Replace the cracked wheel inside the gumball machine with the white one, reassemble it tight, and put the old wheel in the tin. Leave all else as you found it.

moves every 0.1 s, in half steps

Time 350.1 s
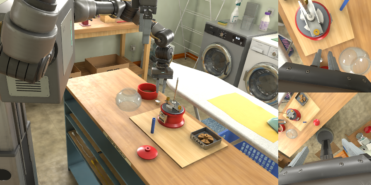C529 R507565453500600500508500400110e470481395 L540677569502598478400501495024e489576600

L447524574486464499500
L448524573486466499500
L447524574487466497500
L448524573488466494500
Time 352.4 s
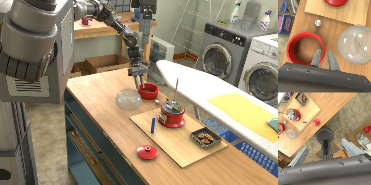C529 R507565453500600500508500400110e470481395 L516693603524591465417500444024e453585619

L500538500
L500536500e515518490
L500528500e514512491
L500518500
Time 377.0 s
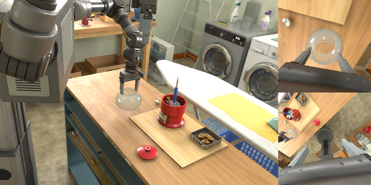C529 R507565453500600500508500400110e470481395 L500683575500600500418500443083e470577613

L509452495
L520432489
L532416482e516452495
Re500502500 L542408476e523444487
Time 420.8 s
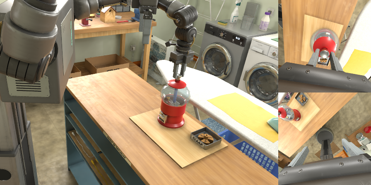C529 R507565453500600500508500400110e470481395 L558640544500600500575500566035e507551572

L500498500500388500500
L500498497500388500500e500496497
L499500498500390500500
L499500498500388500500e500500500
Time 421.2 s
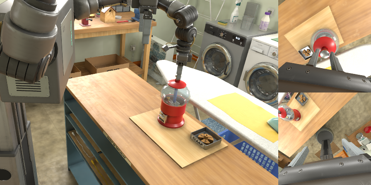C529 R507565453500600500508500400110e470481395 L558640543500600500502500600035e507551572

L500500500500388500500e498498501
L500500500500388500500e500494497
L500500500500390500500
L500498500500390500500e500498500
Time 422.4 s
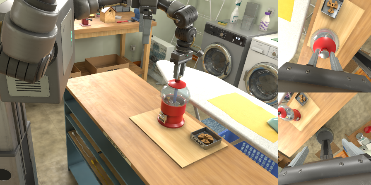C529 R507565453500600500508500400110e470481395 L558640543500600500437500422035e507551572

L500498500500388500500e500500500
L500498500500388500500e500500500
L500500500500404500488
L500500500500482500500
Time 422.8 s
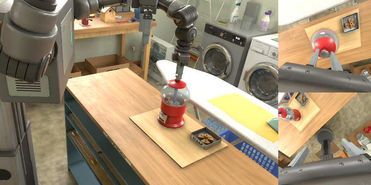C529 R507565453500600500508500400110e470481395 L558640543500600500512500401035e507552572

L498500501500564500500e499486496
L500500500500604500500
L499500498500612500500
L500500500500612500500e498476491
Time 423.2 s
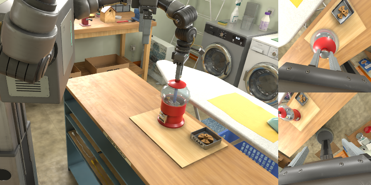C529 R507565452500600500508500400110e470481395 L558640543500600500452500412028e507549571

L500500500500612500500
L500500500500612500500e501492494
L500500500500612500500e500504503
L500500500500612500500
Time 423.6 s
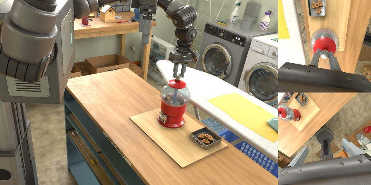C529 R507565453500600500508500400110e470481395 L558640543500600500403500476028e507546570

L500500500500612500500e500500500
L500500500500610500500
L500500500500612500500e500502500
L500500500500612500500e500506503
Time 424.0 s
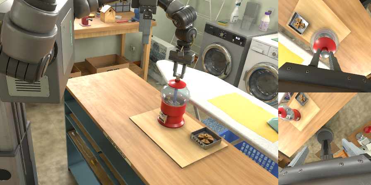C529 R507565453500600500508500400110e470481395 L557640543500600500417500556028e507546570

L500500500500612500500
L500500500500612500500e498498501
L500500500500612500500
L500500500500612500500e498502504
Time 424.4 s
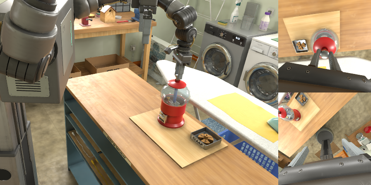C529 R507565453500600500508500400110e470481395 L557640543499600500485500599028e507546569

L500500500499612498500
L500500500499612498500e500502503
L502500499500612500500e500506503
L502500499500610500500
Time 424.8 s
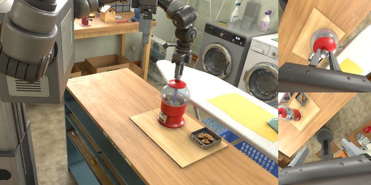C529 R507565453500600500508500400110e470481395 L557640544500600500563500577028e507546570

L502500499500610500500e498500501
L502500499500612500500
L500500500500612500500e498502504
L500500500500612500500
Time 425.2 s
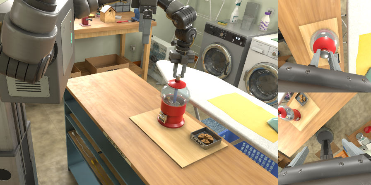C529 R507565453500600500508500400110e470481395 L558640544500600501600500506028e507546570

L499500498500604500500
L499500498500566500500
L499500498500526500500
hold
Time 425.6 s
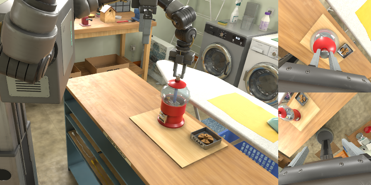C529 R507565453500600500508500400110e470481395 L558640544500600501590500457028e507544569

hold
L499498498498500501510
L499498498498500501507
hold
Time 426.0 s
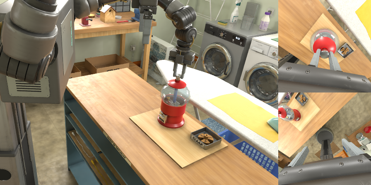C529 R507565453500600500508500400110e470481395 L558640543500600500590500457035e507544569

hold
L500500500500492500500
L501500502500456500500
L501500502500418500500
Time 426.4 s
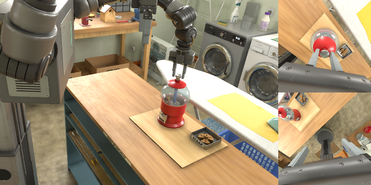C529 R507565452500600500508500400110e470481395 L558640543500600500595500470035e507545569

L500500500500400500500
L500502500500396500500
L500500500500396500500
L497500500500394500500
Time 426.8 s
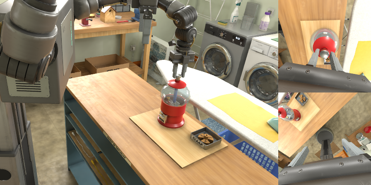C529 R507565453500600500508500400110e470481395 L558640543500600500590500543035e507550572

L499500498500396500500e503508500
L500500500501396502500
L500498500500396500500e502502499
L500500500500396500500e500500500
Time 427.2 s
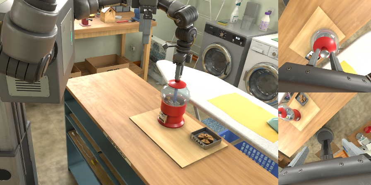C529 R507565453500600500508500400110e470481395 L558640543500600500534500594035e507551572

L500500500500396500500
L500500500500396500500e500500500
L498500501500396500500e502496496
L499498498500396500500e500494497
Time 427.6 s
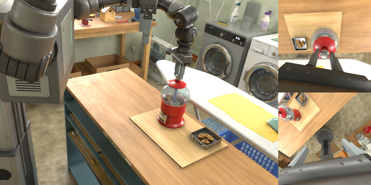C529 R507565453500600500508500400110e470481395 L558640544500600500458500591035e507551572

L499500498500396500500
L500500500500396500500e502496496
L500500500500396500500
L500498500500398500500e500500500
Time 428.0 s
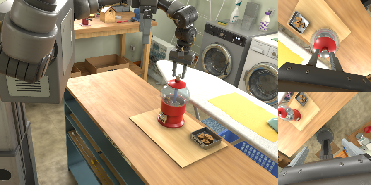C529 R507565453500600500508500400110e470481395 L558640543500600500407500536035e507551572

L500500500500396500500e502504499
L500500500500394500500e500496497
L499500498500396500500
L499498498500396500500e500498500
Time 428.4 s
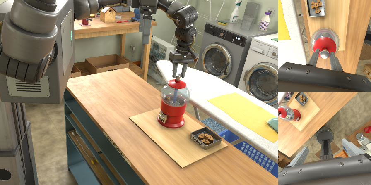C529 R507565453500600500508500400110e470481395 L558640543500600500408500461035e507552572

L500500500500396500500e500498500
L500500500500396500500e500494497
L500500500498396501500
L500498500500402500500e498504504
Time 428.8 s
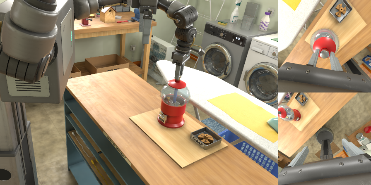C529 R507565453500600500508500400110e470481395 L558640543500600500462500407035e507552572

L498500501500438500500
hold
hold
L500500500500500500487
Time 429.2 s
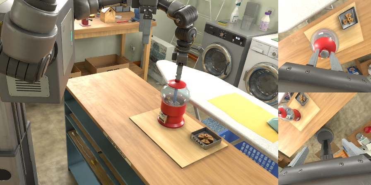C529 R507565453500600500508500400110e470481395 L558640543500600500488500401035e507552573

hold
hold
hold
hold
hold
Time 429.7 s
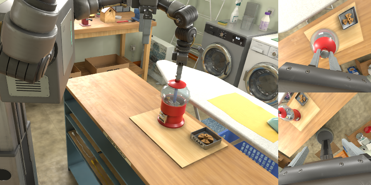C529 R507565453500600500508500400110e470481395 L558640543500600500489500401028e507552573

L500500500500544500500e499486496
L500500500500586500500
L500500500500602500500
L500500500500604500500
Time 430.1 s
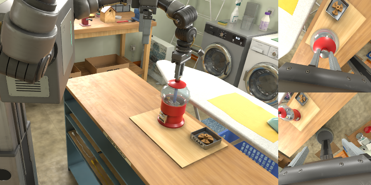C529 R507565452500600500508500400110e470481395 L558640543500600500435500424028e507549572

L500500500500606500500e500476487
L500500500500604500500e499486493
L500500500500602500500
L500500500500602500500e500500500
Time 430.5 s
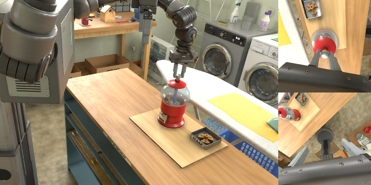C529 R507565453500600500508500400110e470481395 L558640543500600500400500492028e507546570

L500500500500604500500
L500500500500604500500e500504503
L500500500500604500500
L500500500500604500500e498502504
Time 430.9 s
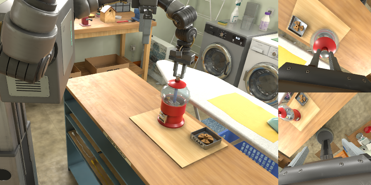C529 R507565453500600500508500400110e470481395 L558640543499600500423500563028e507546570

L500500500500604500500
L500500500500604500500e498500501
L500500500499604498500e500504503
L500500500499604498500
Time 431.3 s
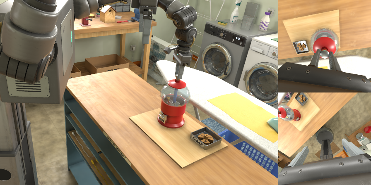C529 R507565453500600500508500400110e470481395 L558640543500600500489500599028e507546570

L500500500499604498500e500500503
L500500500500604500500
L500500500500604500500e501506502
L500500500500606500500
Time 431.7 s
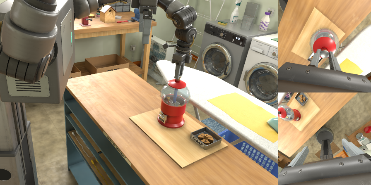C529 R507565453500600500508500400110e470481395 L558640543500600500561500579028e507546570

L500500500500604500500e500504503
L500500500500604500500
L500500500500604500500e500504503
L500500500500598500500
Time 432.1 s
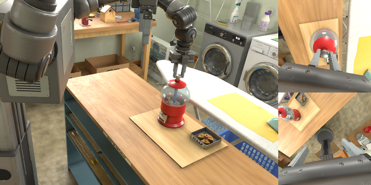C529 R507565453500600500508500400110e470481395 L558640543500600500599500515029e507546570

L500500500500562500500
L500500500500524500500
hold
hold
hold
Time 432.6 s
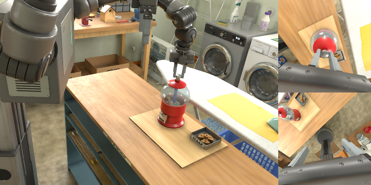C529 R507565453500600500508500400110e470481395 L558640544500600500600500496028e507546570

L500500500500544500500
L500500500500580500500
L500500500500562500500
hold
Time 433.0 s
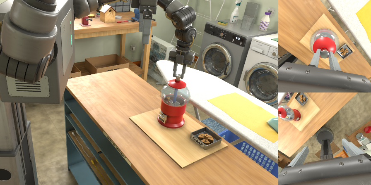C529 R507565452500600500508500400110e470481395 L558640544500600500591500460028e507544569

hold
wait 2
L499500498500502500518
hold
hold
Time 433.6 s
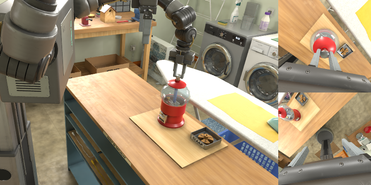C529 R507565453500600500508500400110e470481395 L558640543500600500591500459032e507543569

hold
L500500500
hold
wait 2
L500486500
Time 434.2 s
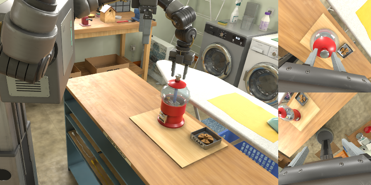C529 R507565453500600500508500400110e470481395 L558640543500600500591500458046e507543569

L499472498500500500506
L489462493
L479458486500500500517
L467456478
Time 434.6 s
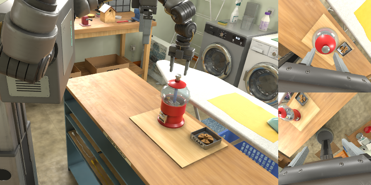C529 R507565453500600500508500400110e470481395 L556633542500600500591500458063e505538569

L459458472500500500509
L459464472
L463468476500500500506
L468474480
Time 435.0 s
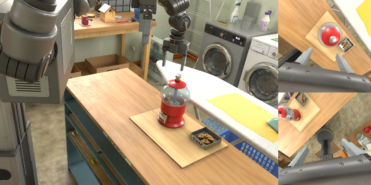C529 R507565453500600500508500400110e470481395 L547625536501600500591499458078e501532572

L476480483
L484486487500500503500
L489490493
hold
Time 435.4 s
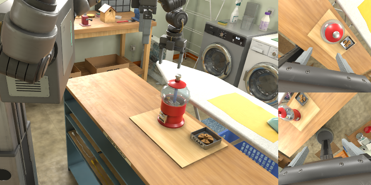C529 R507565453500600500508500400110e470481395 L543622534500600500591500458078e500530572

hold
hold
hold
hold
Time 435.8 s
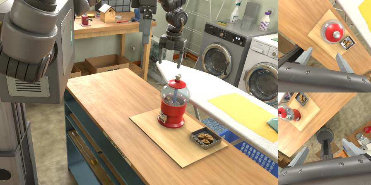C529 R507565453500600500508500400110e470481395 L543622534500600500591500458078e500530572

hold
hold
hold
hold
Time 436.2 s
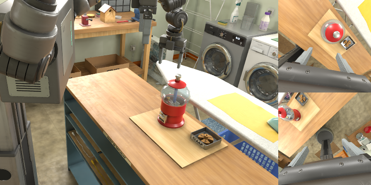C529 R507565453500600500508500400110e470481395 L543622534500600500591500458078e500530572

done
